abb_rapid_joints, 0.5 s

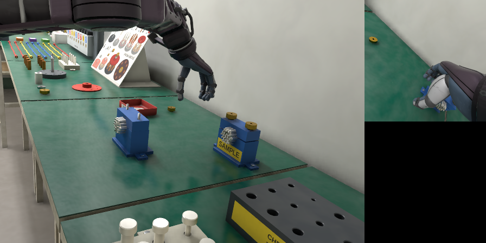R joints 116 62 -116 109 70 -60 56, 532 -257 121, 0 0 -100, 100 -5 0, 52, tips 12 7 104, 17 71 105, 3 72 105, -10 72 102, -24 73 92. Torso joints 554. Base. Camera 48 -857 312, 58 75 -32, 81 -58 11
MoveAbsJ [115.9,61.9,-116.4,109.1,69.8,-59.7,56.5], vmax, fine, tool0;
g_MoveTo 52.2;
Set_thumb [12.4,6.7,104.5];
Set_index [17.1,71.3,105.2];
Set_middle [3.4,71.7,104.9];
Set_ring [-10.0,71.7,102.0];
Set_little [-23.5,73.5,91.8];
Set_torso [553.8];
Set_base [0.0,0.0,0.0];

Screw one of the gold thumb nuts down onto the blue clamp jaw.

MoveAbsJ [112.0,56.8,-116.0,99.6,68.6,-59.3,60.8], vmax, fine, tool0;
g_MoveTo 52.6;
Set_thumb [12.5,6.4,104.7];
Set_index [17.2,71.2,105.2];
Set_middle [2.9,71.8,104.7];
Set_ring [-10.0,71.9,102.0];
Set_little [-23.4,73.2,91.7];
Set_base [0.1,0.0,0.0];
